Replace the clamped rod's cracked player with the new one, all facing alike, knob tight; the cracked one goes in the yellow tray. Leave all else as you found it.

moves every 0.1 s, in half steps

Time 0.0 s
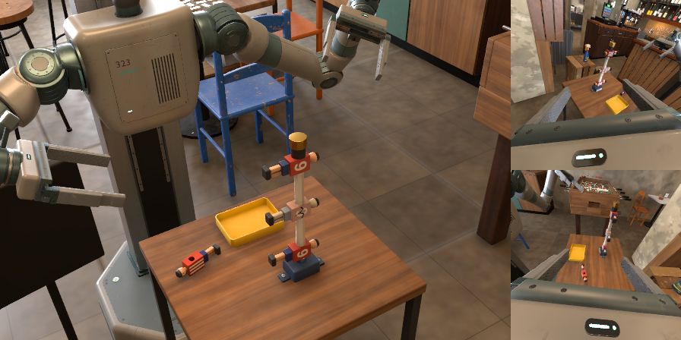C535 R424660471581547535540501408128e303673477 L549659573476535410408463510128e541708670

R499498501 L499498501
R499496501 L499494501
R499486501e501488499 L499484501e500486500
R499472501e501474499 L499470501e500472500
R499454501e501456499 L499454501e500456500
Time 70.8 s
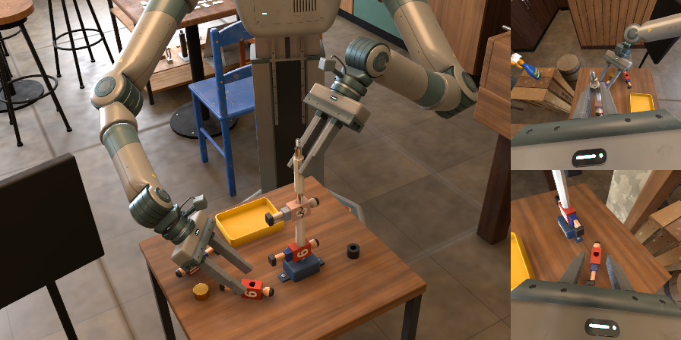C535 R479732472568572487481500402052e406662559 L510670487443567453436500577019e607672561

R474390514500468500500 L501388501
R498390513500458500500 L501386501
R517396509501452499500 L501388501
R525400509501450499500 L501388501
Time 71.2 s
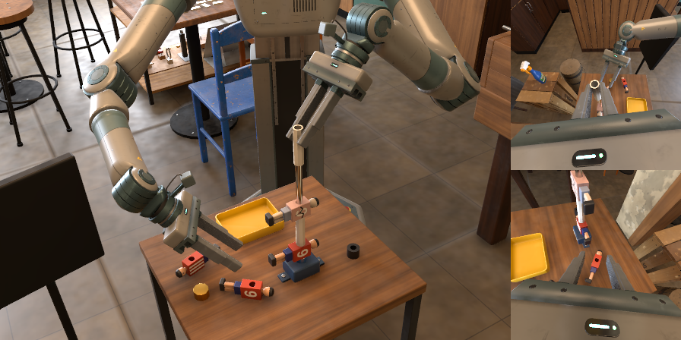C535 R478716474570572502504500400052e405653554 L510652487443567453436500577019e605662554

R530404510501450501500 L501388501
R534404512501452501500 L507392507
R539406515500452503500 L520404517
R551416520500454500500 L539430537
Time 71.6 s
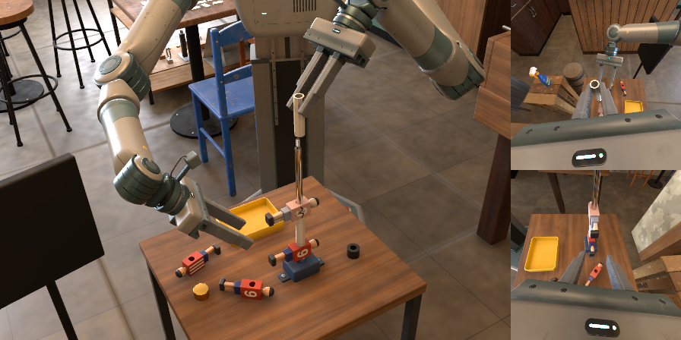C535 R484701475566572521530500405052e416643545 L511636488443567452436500577019e603651547

R568428529500458500500 L564458557e545492512
R586454542500468500500 L585482573
R603486553500480500500 L595498583
R605510559 L591504579
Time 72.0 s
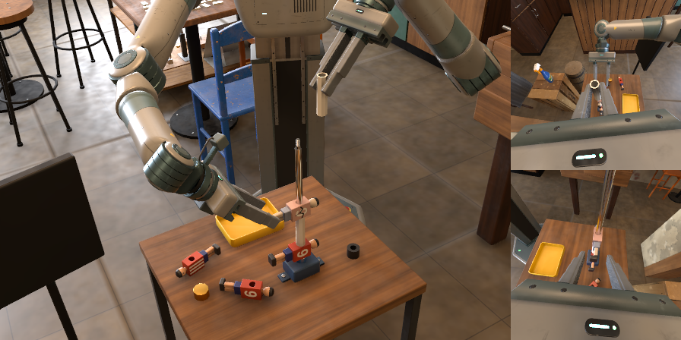C535 R497694481561572532546500411052e426639540 L525632499443567452436500577019e613651550

R600522559 L577506567
R583520548500500500500 L553506549
R562516537 L529504530
R542510526 L511502514
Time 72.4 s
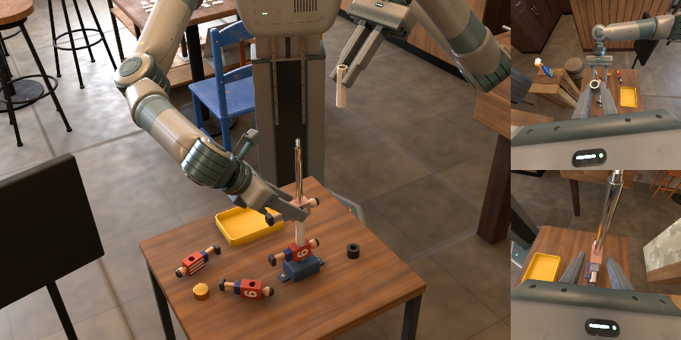C535 R511698488561572533547500412052e428644541 L533633507443567452436500577019e623653556

R524504516
R513500510
hold
hold
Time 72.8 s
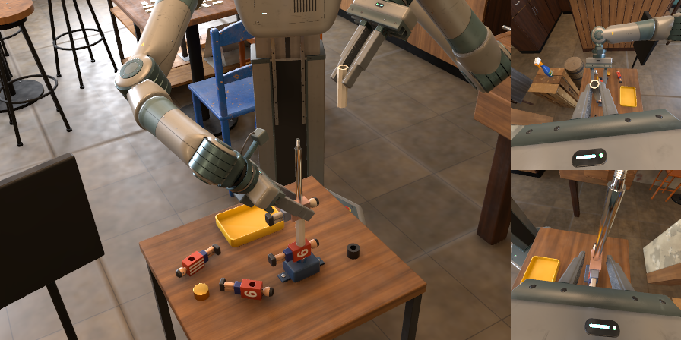C535 R513698490561572533547500412052e428645541 L533634507443567453436500577019e623653557

hold
hold
R500498503500500500460
R500498503500500500460
R500498503500500500462
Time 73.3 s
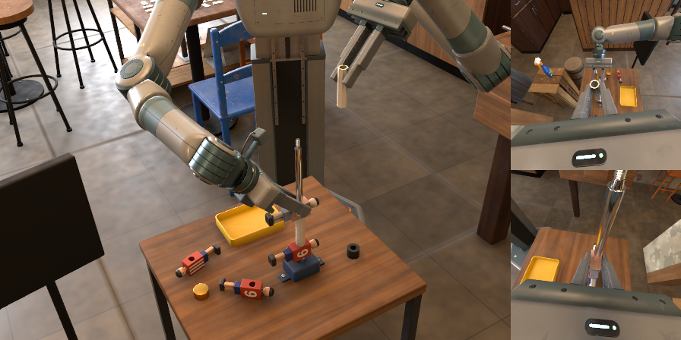C535 R513698490561572533547500412024e428645541 L533633507443567453436500577019e623653557

hold
R499494501
R500472503
R500444503
R500414503
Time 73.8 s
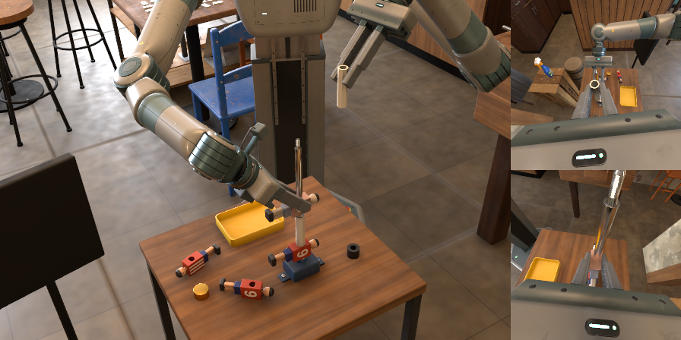C535 R513694490561572533547500412024e428643541 L533634507443567453436500577019e623653557

R497394503
R497384503
R499380501
R499380504e496436487
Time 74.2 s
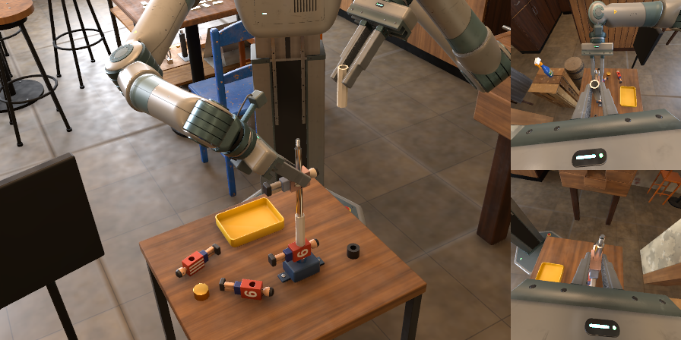C535 R513676490561572532547500412024e425635539 L533633507443567453436500577019e623653557

R499380501e499430487
R499380504e503430486
R499380504e510438487
R499380504e513436487
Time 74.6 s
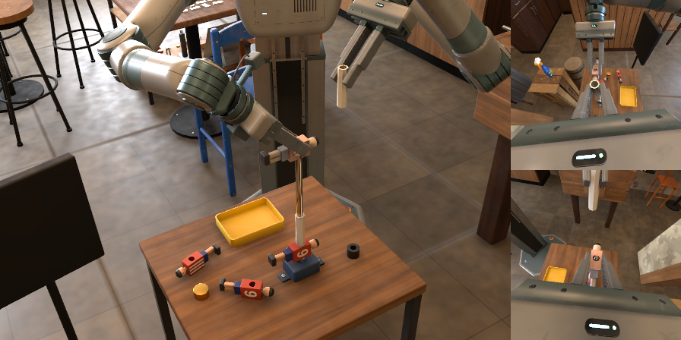C535 R513657490561572533547500412024e424624537 L533633507443567453436500577019e623653557

R494386508
R481402529500504500500
R465424556500508500500
R445454584499512499500
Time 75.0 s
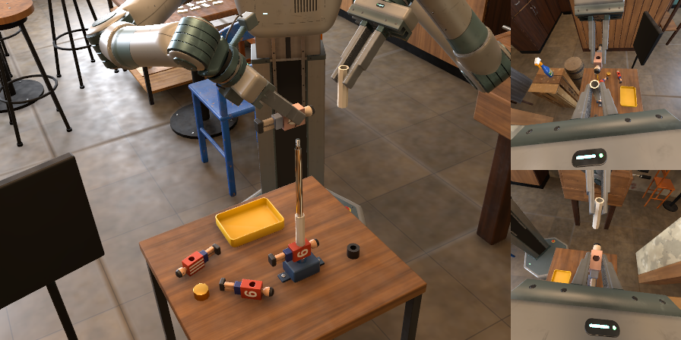C535 R510642494562573530544500410024e420616538 L534634507443567453436500577019e623653557

R431482601500516497500
R428518607501518499500
R432550602501520499500
R444584588503520500500
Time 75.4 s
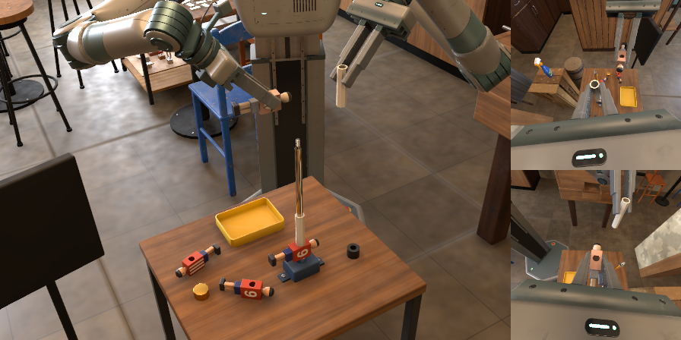C535 R499644510565572523535499406024e398621548 L533633507443567453436500577019e623653557

R455606572503520500500 L501498501
R465620556503520500500
R474628545501518499500
R478632535500518500500
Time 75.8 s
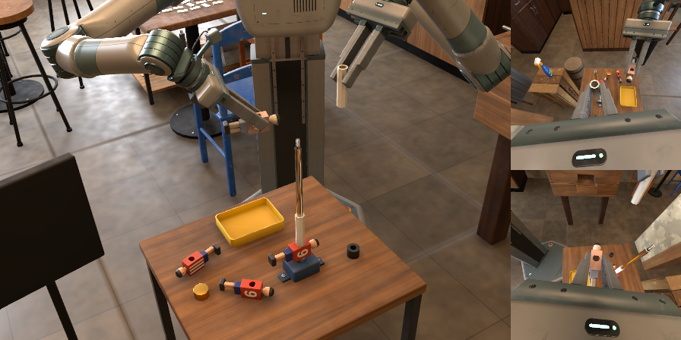C535 R494664519567572517524500403024e385631560 L533633507443567453436500577019e623653557

R481636529500518500500e461560555
R486636525500518500500e468556551
R487636524500518500500
R487636521500518500500
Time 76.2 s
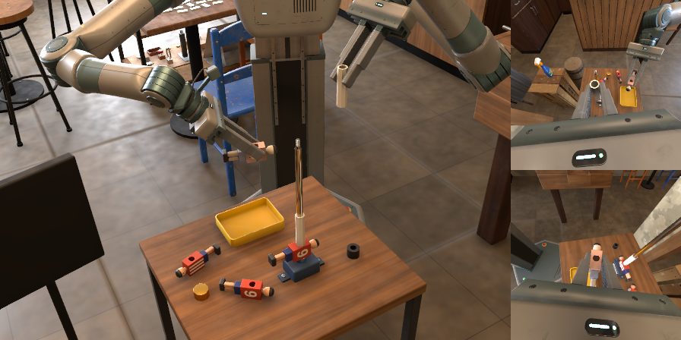C535 R491686523569572510514500401024e379641569 L533633507443567453436500577019e623653557

R487636521500518500500
R487636521499518501500
R487638521499518501500
R487636521499518501500
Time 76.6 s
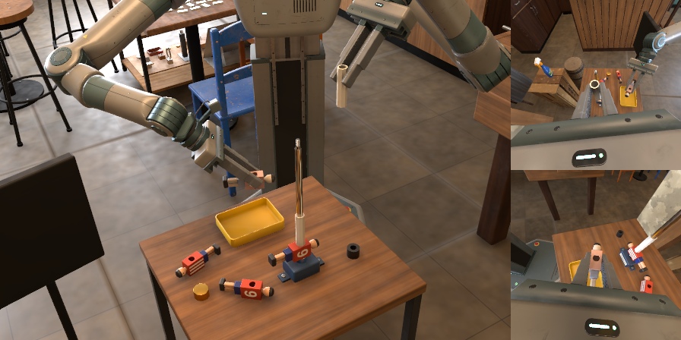C535 R489709526570572503504500400024e376650576 L533633507443567453436500577019e623653557

R487632521500518500500
R488614520500516500500
R491592517500512500500
R496558510499508501500
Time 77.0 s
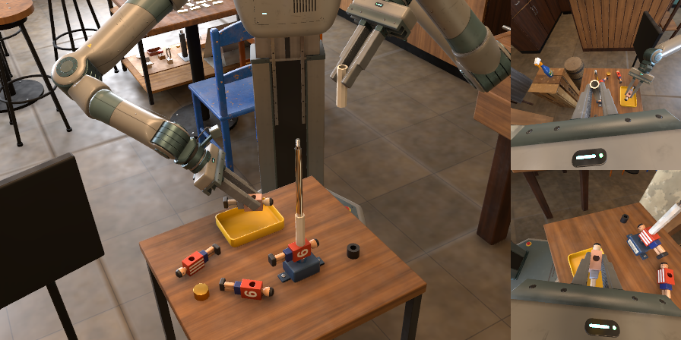C535 R487727529570572498496501400024e376659583 L533633507443567453436500577019e623653557

hold
R500508503
hold
hold
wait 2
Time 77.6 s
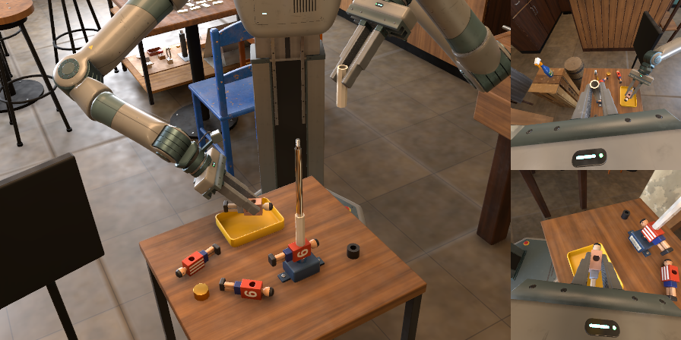C535 R487729529569572496495500400024e376660584 L533633507443567453436500577019e623653557

hold
R503498500e504496493
hold
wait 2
R501496501
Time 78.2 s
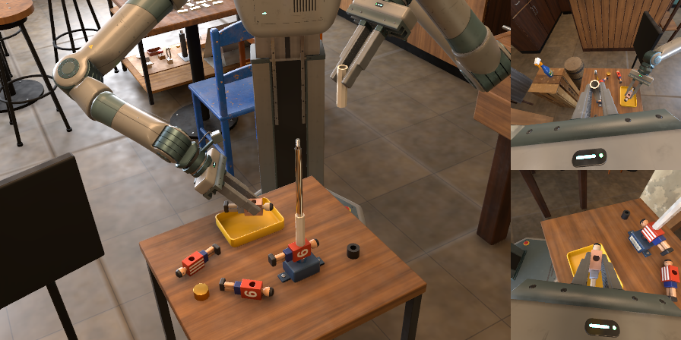C535 R487729529569572497495500400024e377660584 L533633507443567453436500577019e623653557

hold
R501500501
R501514501
R501532501
R501544501500502500500
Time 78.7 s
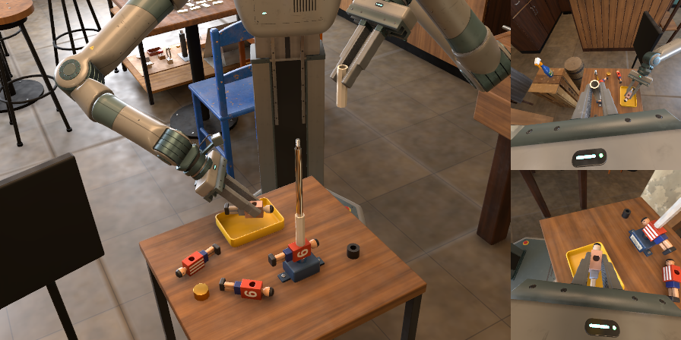C535 R487732529569572497495500400024e377661584 L533633507443567453436500577019e623653557

R500548500
R500540500
R500532500
hold
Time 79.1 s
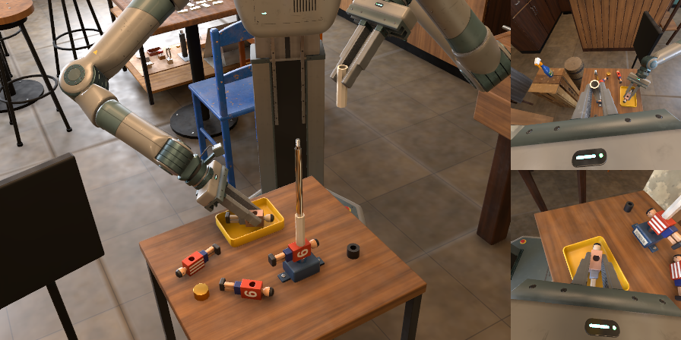C535 R487739528569572496494500400024e379664584 L533633507443567453436500577019e623653557

hold
hold
hold
R500498503500500500528
hold
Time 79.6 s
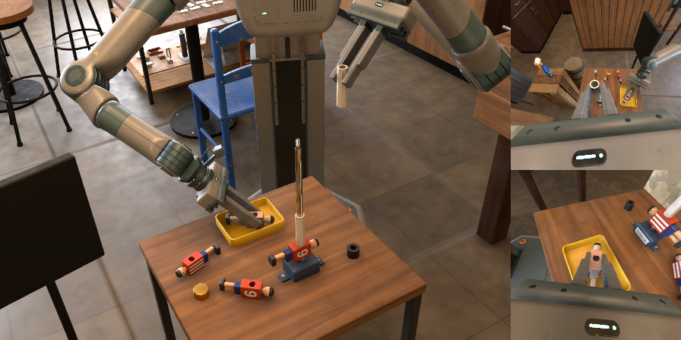C535 R487740528569572496494500400029e379665584 L533633507443567453436500577019e623653557

hold
hold
R499496501
R483480503
R465460504
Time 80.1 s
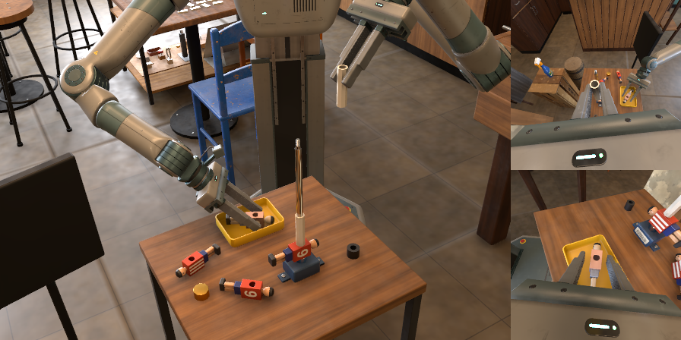C535 R487739529569572496494500400052e379664585 L533633507443567453436500577019e623653557

R448444501504506504500
R441442494508516509500
R446452482517532517500
R454466473522548523500
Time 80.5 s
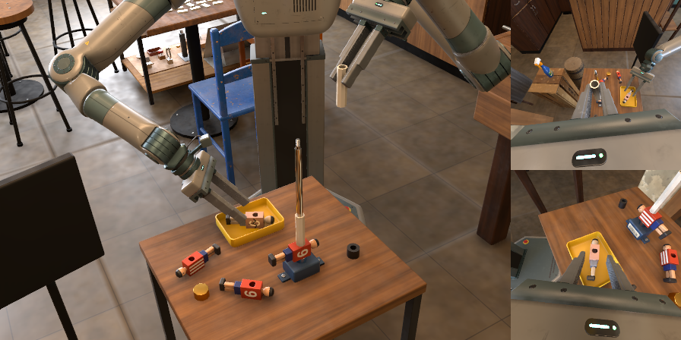C535 R478731528566575494487504401052e373657587 L533633507443567453436500577019e623653557

R464480466527560527500
R469488463525566529500
R471492461524570527500
R472496460521574527500
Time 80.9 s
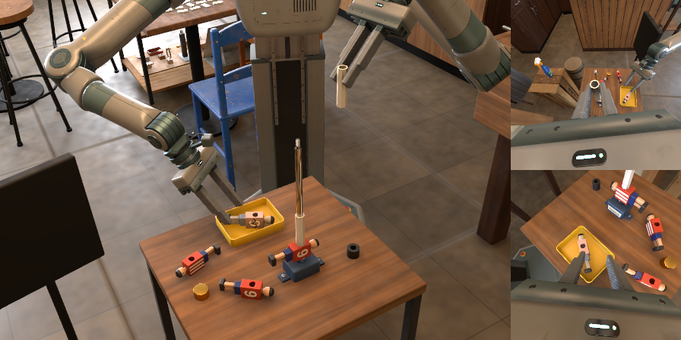C535 R472729522550585486453513413052e373654584 L533633507443567453436500577019e623653557

R472496460518576524500
R472498460515576524500e534512464
R474498462511578523500e539514462
R475500463507578521500
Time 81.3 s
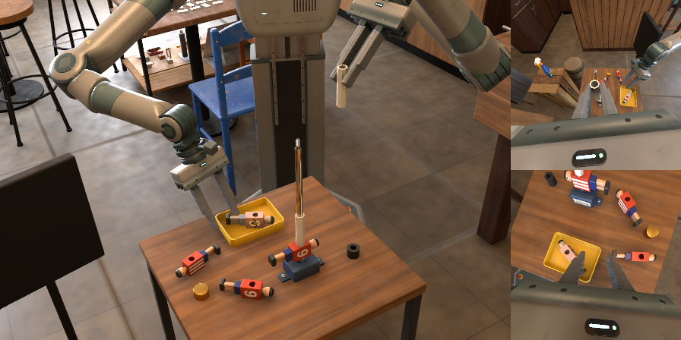C535 R467728515530593477420511441052e378655579 L533633507443567453436500577019e623653557

R474500464503580520500
R474498464498580518500
R472498466494580517500
R473498467491578517500
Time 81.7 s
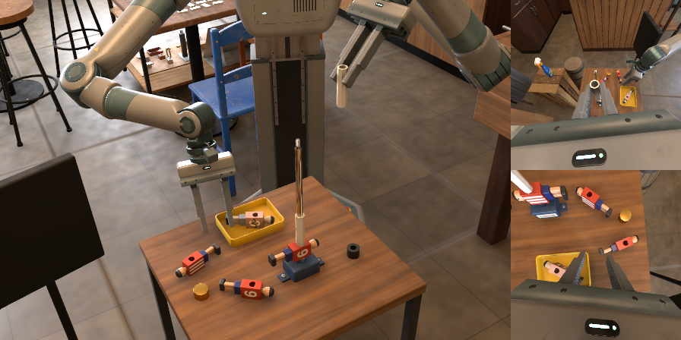C535 R463729509508595469402502481052e385660574 L533633507443567453436500577019e623653557

R473498470489578514500
R472496469484578513500
R472496469479578512500e561532474
R473496470476576512500e560520467
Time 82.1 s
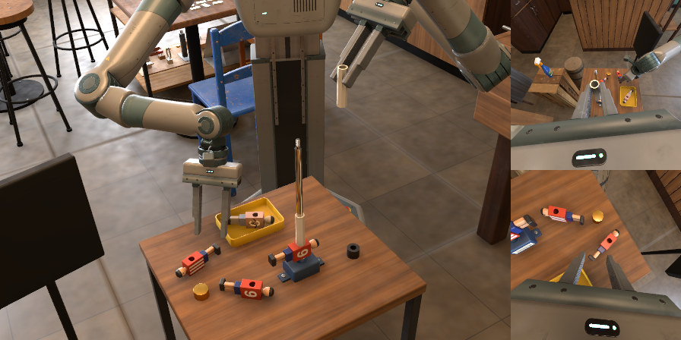C535 R458729504486592464403495525052e394666570 L533633507443567453436500577019e623653557

R476496473473574512500e554496455
R475496474472572511500e550478445
R478494477472562508500e544470448
R482496481474550508500e537474458
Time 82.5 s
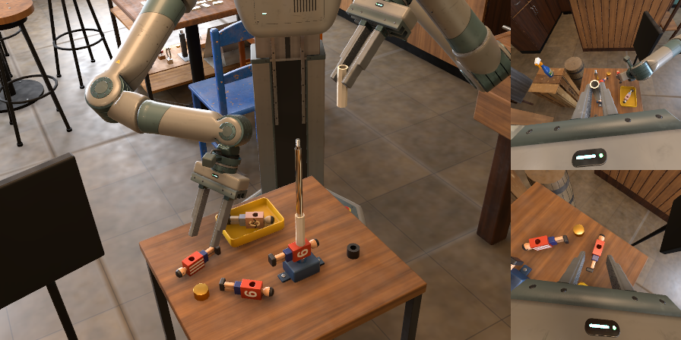C535 R455728499465585460421497561052e402664563 L533633507443567453436500577019e623653557

R489496489482532504500e526484472
Re516492485
hold
R500498503500500500500
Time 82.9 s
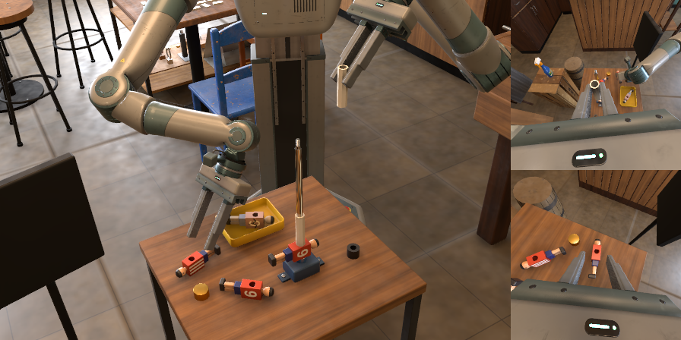C535 R453728497458581459431501572052e405662559 L533633507443567453436500577019e623653557

R500498503
hold
R494508497
R486526489e499488493
R476544481e499488493
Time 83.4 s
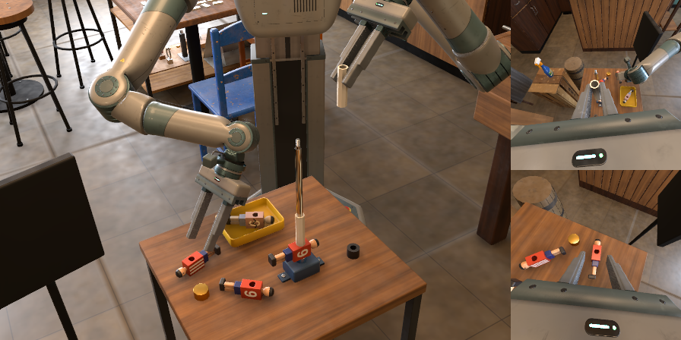C535 R453730497458581459430500572052e404662559 L533633507443567453436500577019e623653557

R469556474
R468558473
R472550477
R480534483
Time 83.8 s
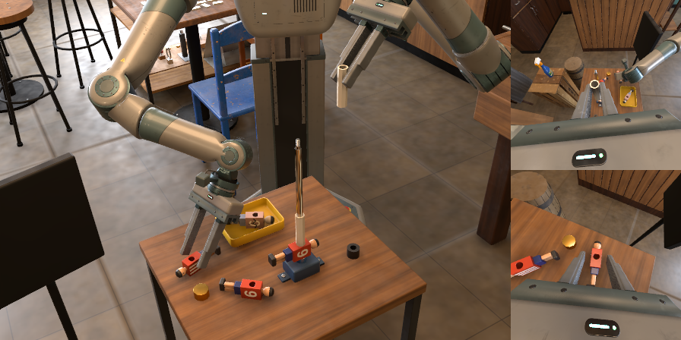C535 R448739492458581459430500572052e404662559 L533633507443567453436500577019e623653557

R489518491
hold
hold
hold
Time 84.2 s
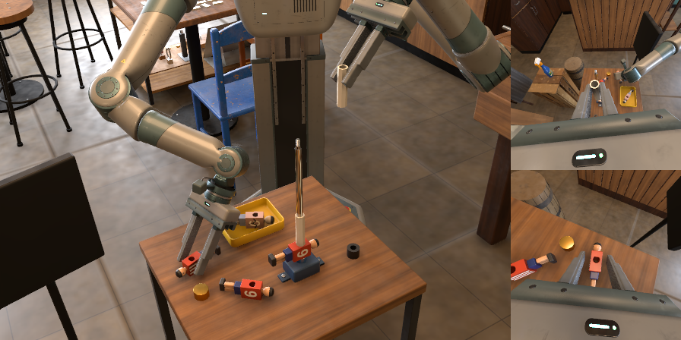C535 R446741491458581459430500572052e404662560 L533633507443567453436500577019e623653557

hold
R501498501500500500460
R501498501500500500460
R501498501500500500468
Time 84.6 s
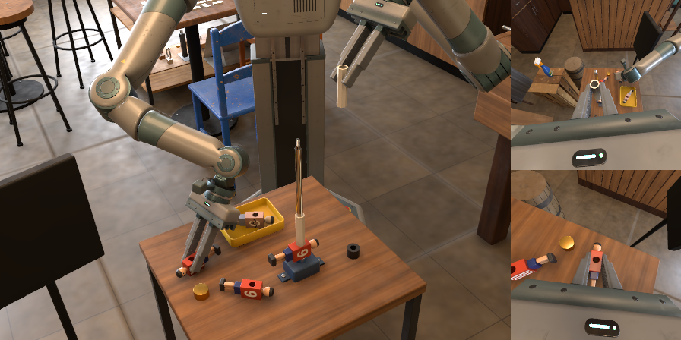C535 R446741491458581459430500572024e404662560 L533633507443567453436500577019e623653557

hold
R500484503500498500500
R501460501503496500500
R507428499510486502500
R516400493521472502500
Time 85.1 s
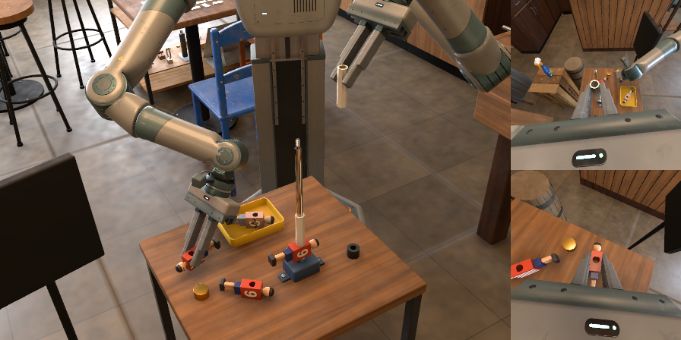C535 R447735491459582459427498569024e403660559 L533633507443567453436500577019e623653557

R526388489533456502500
R531390486538444502500e486410463
R537398486540438500500
R540404486538434499500
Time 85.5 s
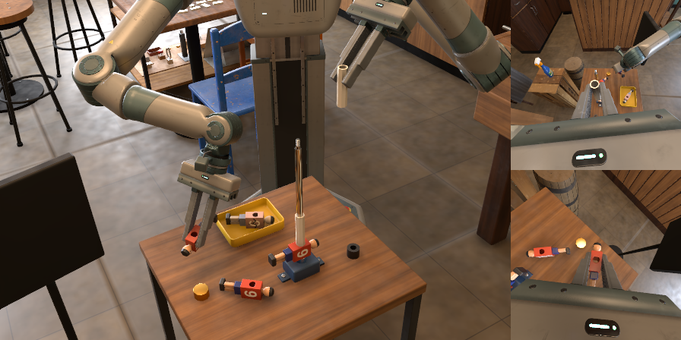C535 R452718488470589466410486542024e400647554 L533633507443567453436500577019e623653557

R540408489538434496500
R540408489534432495500
R540408489533430493500
R541408491530428490500
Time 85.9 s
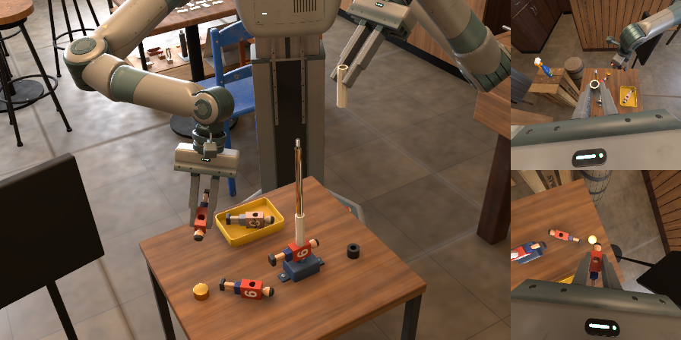C535 R458703486484596476401484502024e399635551 L533633507443567453436500577019e623653557

R540408492527428490500
R541408493526428489500
R540408495521428488500
R541408496520428486500
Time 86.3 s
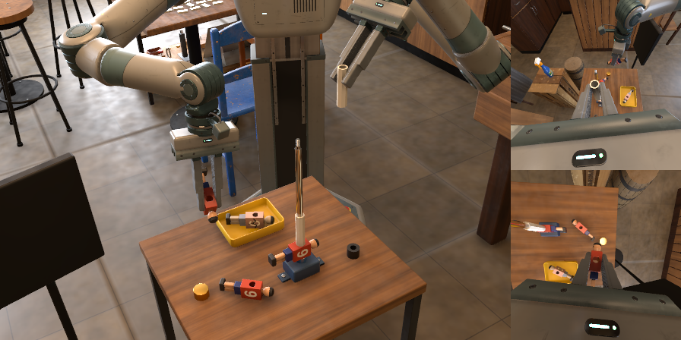C535 R465689485498599486408492462024e400626548 L533633507443567453436500577019e623653557

R540406498517426483500
R540406498514426480500
R538406499513426479500
R540406498510426476500
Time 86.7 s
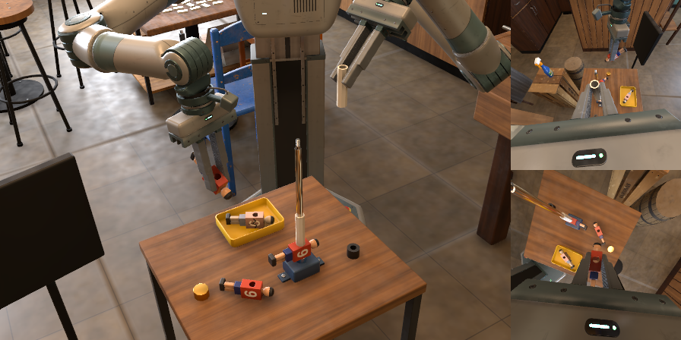C535 R471674484512599496431506428024e402619546 L533633507443567453436500577019e623653557

R540408500507426476500
R542408500505428473500
R547412505502428473500
R549414505499428470500
